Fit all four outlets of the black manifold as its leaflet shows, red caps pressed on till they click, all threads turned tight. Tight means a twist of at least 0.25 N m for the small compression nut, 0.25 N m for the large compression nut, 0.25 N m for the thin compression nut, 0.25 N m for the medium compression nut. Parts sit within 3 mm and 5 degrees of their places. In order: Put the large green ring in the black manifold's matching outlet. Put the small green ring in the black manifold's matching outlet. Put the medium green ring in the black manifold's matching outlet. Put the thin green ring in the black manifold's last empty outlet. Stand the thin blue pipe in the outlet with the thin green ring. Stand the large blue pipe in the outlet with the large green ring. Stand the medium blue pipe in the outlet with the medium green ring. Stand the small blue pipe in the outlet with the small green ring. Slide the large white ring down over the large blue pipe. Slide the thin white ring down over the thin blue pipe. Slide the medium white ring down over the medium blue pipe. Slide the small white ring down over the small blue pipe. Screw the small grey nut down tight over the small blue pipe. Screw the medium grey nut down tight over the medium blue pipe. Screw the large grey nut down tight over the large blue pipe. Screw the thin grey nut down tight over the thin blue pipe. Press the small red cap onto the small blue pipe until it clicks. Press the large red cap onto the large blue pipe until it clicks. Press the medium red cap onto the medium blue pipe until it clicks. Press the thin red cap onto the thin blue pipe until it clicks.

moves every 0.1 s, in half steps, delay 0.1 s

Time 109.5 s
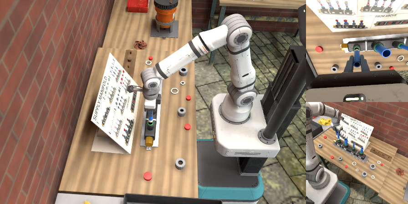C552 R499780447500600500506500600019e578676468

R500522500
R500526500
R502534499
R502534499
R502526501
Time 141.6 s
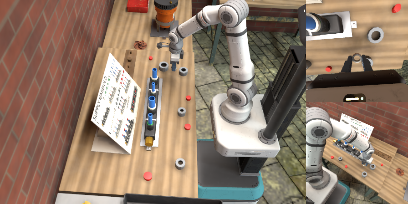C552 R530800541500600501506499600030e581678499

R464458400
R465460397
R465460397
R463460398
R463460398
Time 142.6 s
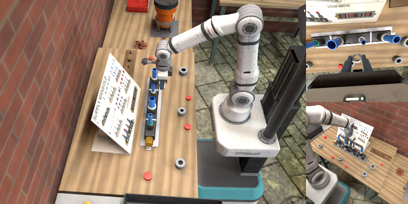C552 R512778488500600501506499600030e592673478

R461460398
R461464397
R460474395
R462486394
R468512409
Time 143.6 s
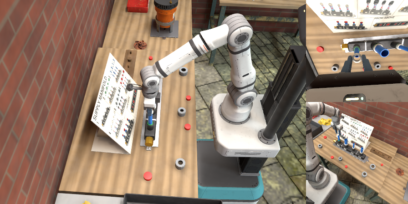C552 R498777448500600500506500600030e579676468

R500500500500502500500
hold
hold
R500510500
R502520499
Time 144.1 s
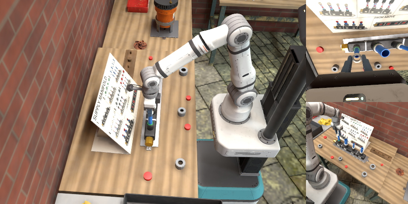C552 R498777448500600500507500600030e578676468

R501524498
R502524499
R500534500
R500546500
R500554500
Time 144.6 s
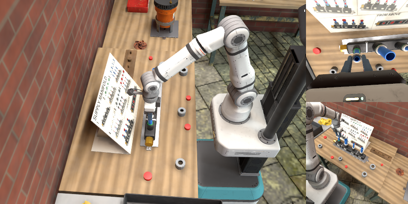C552 R498785447500600500507500600030e575677467

R501556502
R501546502
R500534500
R502518499
hold
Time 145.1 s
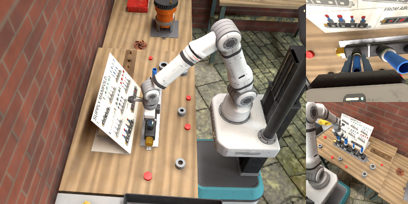C552 R498797447500600500507500600030e569680465

hold
hold
hold
R500500500500500500529
hold
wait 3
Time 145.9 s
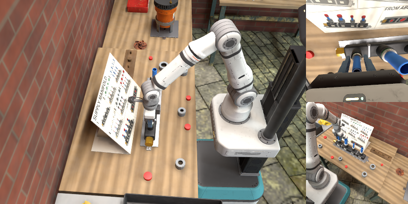C552 R498797447500600500507500600046e568680465

hold
R500488500
R500464500
R500436500500494500500
R500410500500484500500
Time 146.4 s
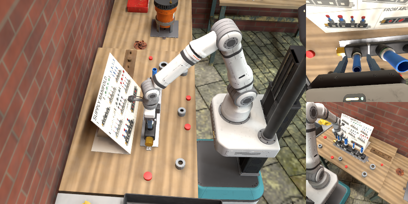C552 R498794447500600500507500600059e570680466

R511410487500474500500
R529432461500468500500
R548472438500464500500
R557514425500462500500
R560540422500462500500
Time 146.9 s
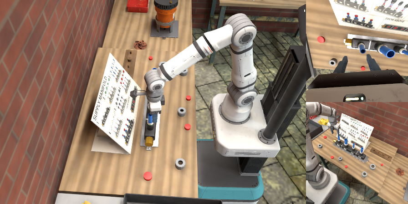C552 R504776440500600500483500599059e582675467

R560554422499464498500
R559556425499464498500
R558558427500464500500
R560558427500464500500
R560558427498464499500
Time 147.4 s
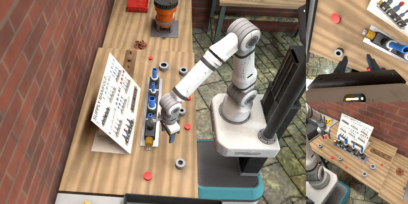C552 R520790420499600501451499587059e583676460

R552558431498462499500
R545556441498462501500
R532548457500466500500
R521536476500472500500
R510522489499480498500
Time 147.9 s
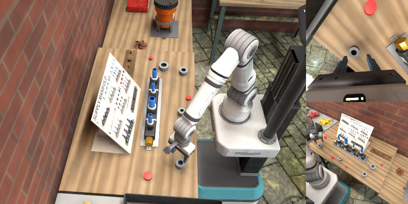C552 R532804404499600501425499567059e580679448

R503508497498490499500
hold
hold
hold
hold
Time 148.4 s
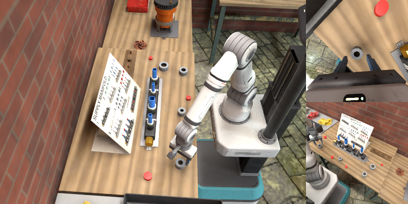C552 R534807403500600500419500559059e579680447

R500516500
R498534501
R498544501
R500540500
R502534501
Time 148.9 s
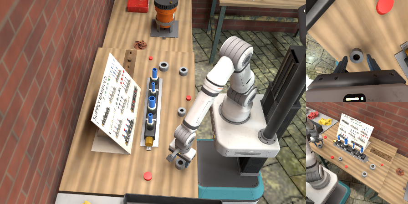C552 R533814403500600500420500559059e575682444

R501526502
R500514500
R500504500
hold
hold
hold
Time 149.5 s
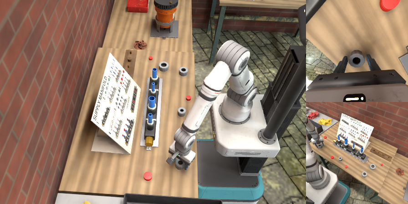C552 R533819403500600500420500559059e572685441

R500500500500500500481
hold
hold
hold
hold
hold
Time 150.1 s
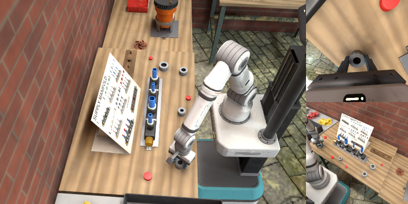C552 R533819403500600500420500559046e572685441

R500488500500494500500
R501468502500484500500
R496444507500476500500
R486424516502470499500
R476416529502466499500
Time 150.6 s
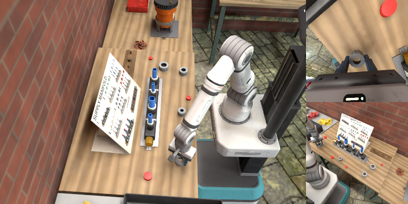C552 R533811404500600500413500549046e576682444

R467418542500464500500
R460426552500466500500
R452434560502466499500
R449442565502464501500
R445448568502464501500
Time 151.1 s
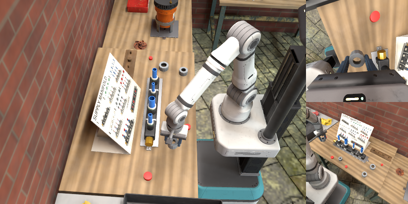C552 R523791416501600500402501518046e583676457

R446454570502466499500
R444456570502466499500
R444456572501464502500
R444456572501464502500
R447464567502464499500
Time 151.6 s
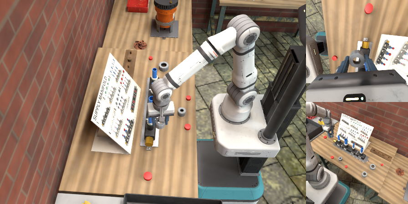C552 R508778435500600500401500486046e584675465

R452474560502466499500
R464488546502468501500
R478500528501472502500
R489506513500480500500
R495506505500490500500
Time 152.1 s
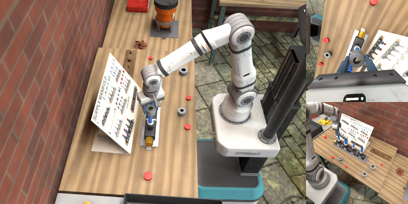C552 R499774447500600501409500459046e580676468

hold
hold
hold
hold
R502520499
R502540501
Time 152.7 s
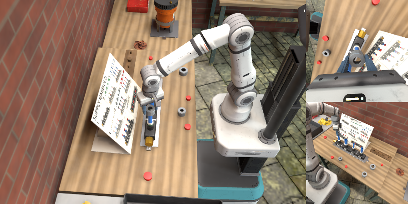C552 R498775448499600501410500456046e580676468

R502548501
R501544502
R500536500
R500532500
R502538499
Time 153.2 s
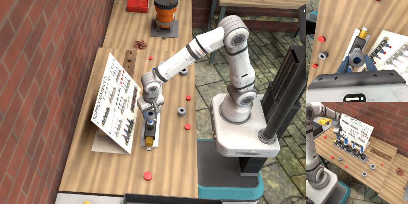C552 R498786448500600501410500457046e575678467

R502548499
R500548500
R500538500
R500520500
hold
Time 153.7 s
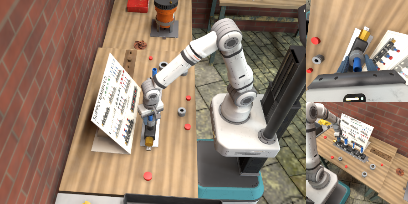C552 R498796448499600501410500457046e569680465

hold
hold
hold
hold
R503500503500546500500
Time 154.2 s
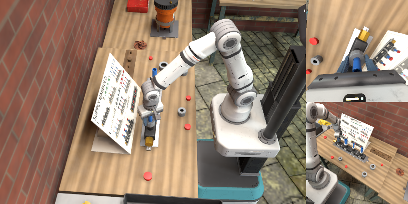C552 R498797447499600500410500457046e568680465

R503500503500594500500
R503500503500616500500
R503500503501618502500
R501500504501620502500
R501500504499620502500
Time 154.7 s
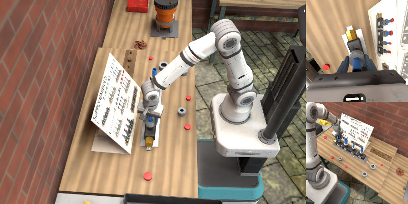C552 R498797447500600501408500539046e568680465

R501500504501618502500
R501500504501618502500
R501500504501618502500
R499500504501620502500
R499500504501620502500
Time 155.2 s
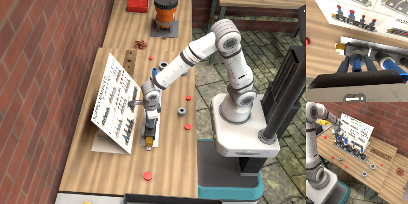C552 R499798447500600500490500599046e568680465

R499500504501618502500
R500500506501618502500
R500500506501620502500
R500500506501620502500
R500500506501618502500
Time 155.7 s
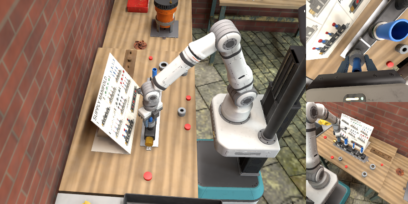C552 R498798447500600501583500556046e568680465

R500500506501618502500
R502500508501618504500
R502500508501620504500
R502500508501620502500
R502500508501618502500
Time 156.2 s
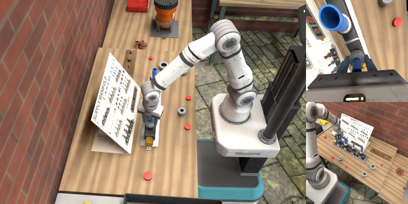C552 R498798447500600500589500455046e568680465

R502500506501610502500
R503500505501572502500
hold
R503500505502506499500
hold
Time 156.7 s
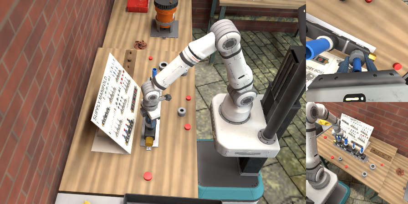C552 R498798447499600500546500411046e568680465

hold
R501500502500500500500
hold
hold
hold
R500500500
hold
hold
hold
R500500500500500500510
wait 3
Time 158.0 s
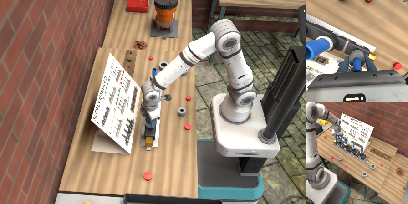C552 R498798447499600500545500411046e568681465

hold
R501500502502472499500
R503500505502426499500
R503500505502396499500
R501498502502386499500
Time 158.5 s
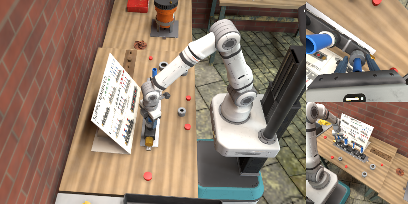C552 R498798448499600501565501424056e568680465

R500498500501386498500
R500500500501386498500
R500500500499386498500
R500500500499384498500
R500500500499384498500
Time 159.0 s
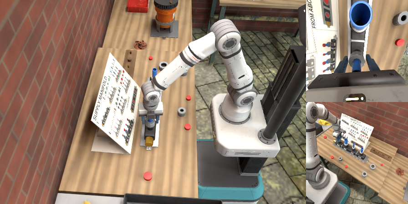C552 R498798448500600501598500518056e568680465

R500500500502386499500
R500500500502386499500
R502500499499386498500
R500500500499386498500
R501498502502386499500
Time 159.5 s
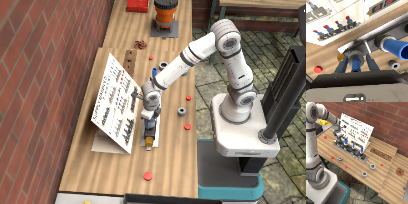C552 R498798448500600501534499594056e568680465

R500498500502384499500
R500500500501384498500
R500500500499386498500
R500500500499386498500
R500500500500386500500
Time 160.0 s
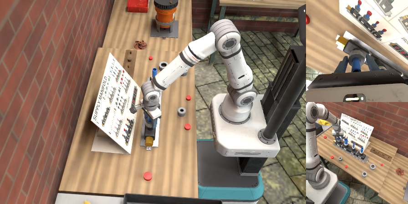C552 R498798448500600501436499577056e568680465

R500500500502386499500
R500500500502384499500
R500498500502384499500
R500500500499386498500
R502500499499386498500
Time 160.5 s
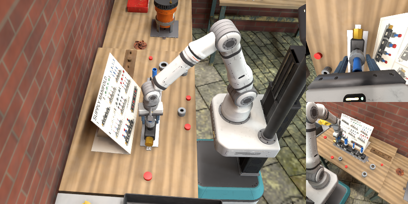C552 R498798448499600501402499483056e568680465

R500500500502386499500
R500498500502386499500
R500500500499384498500
R501500502499386498500
R501500502500414500500
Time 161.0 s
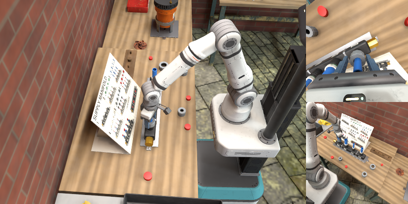C552 R498798448500600501465501406056e568680465

R500498500500458500500
hold
R500500500
R500500500500502500485
hold
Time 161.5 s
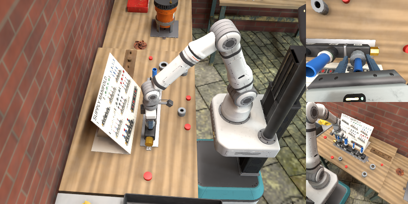C552 R498798448500600501504501400056e568680465

R500500500
hold
hold
R502500506500528500500
R502500506501574502494
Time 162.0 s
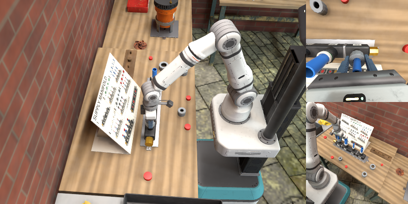C552 R498798447500600500503500400046e568680465

R502500506501606502500
R502500506500616500500
R502500506500616500500
R502500506501616502500
R502500506501616502500
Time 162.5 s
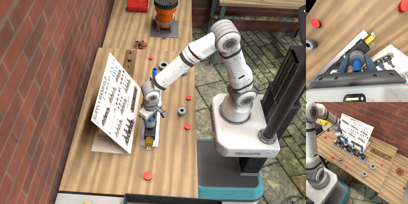C552 R498798447500600501427500432046e568681465

R502500506501618502500
R502500506499618502500
R502500506501616502500
R502500506501616502500
R502500506501616502500
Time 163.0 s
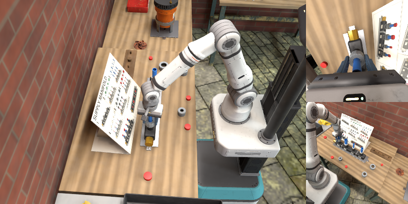C552 R498798447500600500404500529046e568681465

R502500506501618502500
R502500506501618502500
R502500506502616501500
R502500506502616501500
R502500506502618501500
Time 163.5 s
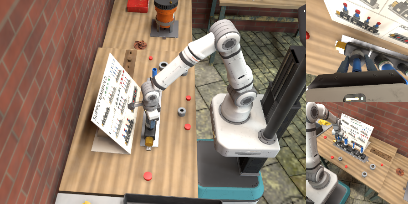C552 R498798447500600500477500597046e568681465

R502500506502618501500
R503500505501616502500
R503500505501616502500
R503500505501616502500
R501500504501616502500
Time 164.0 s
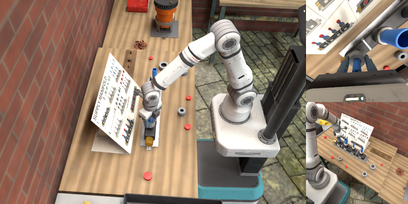C552 R498798447500600500573500568046e568681465

R501500504501618502500
R501500504501618502500
R501500504501616502500
R501500504501616502500
R501500504501616504500
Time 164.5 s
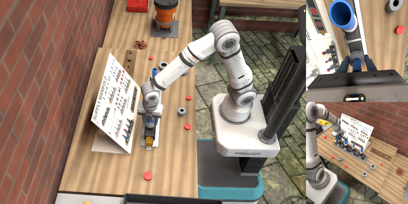C552 R498799447500600501596500471046e567681465

R501500504501616504500
R501500504501588502500
R501500504501544502500
hold
hold
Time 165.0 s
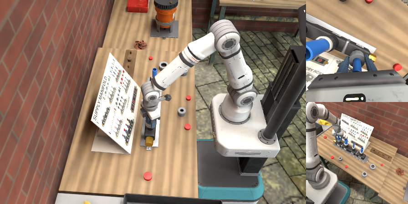C552 R498799447500600500545500411046e568681465

R500500500500500500500
hold
hold
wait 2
R500500500500500500510
hold
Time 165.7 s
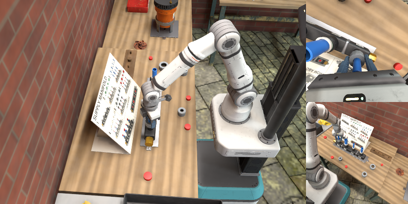C552 R498799447500600500545500411046e567681465

hold
hold
R501498502502480501500
R501500504502436501500
R501500504502400499500
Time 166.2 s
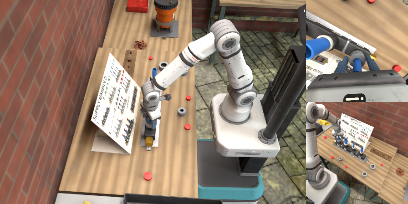C552 R498799447499600501554501416056e568681465

R501500502501388498500
R500500500501386498500
R500500500499386498500
R500500500499384498500
R500500500500384500500
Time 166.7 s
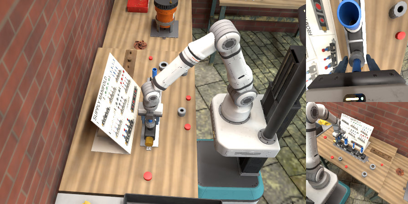C552 R498799448500600501600500502056e568681465

R500500500500386500500
R500498500501386498500
R501498502501386498500
R500500500502384499500
R502500499500384500500
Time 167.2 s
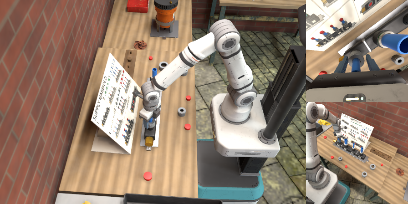C552 R498799448500600501548499588056e568681465

R502500499499386498500
R500500500501386498500
R500500500502386499500
R500500500502386499500
R500498500499386498500
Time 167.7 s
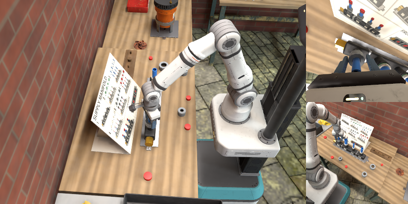C552 R498799448499600501448499586056e568681465

R500500500499384498500
R500500500502384499500
R500500500502386499500
R500500500501386498500
R501500502499386498500
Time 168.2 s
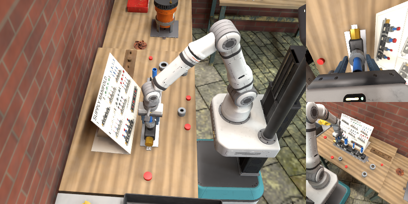C552 R498799448499600501400500498056e568681465

R500498500500384500500
R500498500500384500500
R500500500502386499500
R500500500501386498500
R500500500501384498500
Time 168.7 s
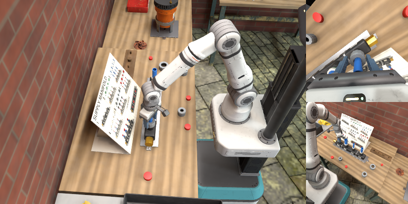C552 R498799448499600501451501413056e568681465

R500500500500406500500
R500500500500450500500
hold
hold
R500500500500500500485
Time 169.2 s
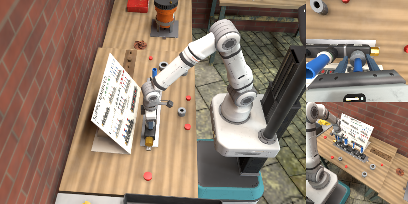C552 R498799448500600501503501400056e568681465

hold
hold
hold
hold
hold
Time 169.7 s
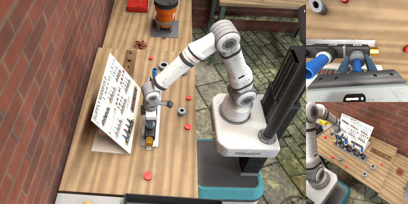C552 R498799447500600501503501400046e568681465

R499498504500506500494
R499500504500542500500
R499500504501586502500
R499500504499610502500
R500500506499616502500
R500500506501616502500
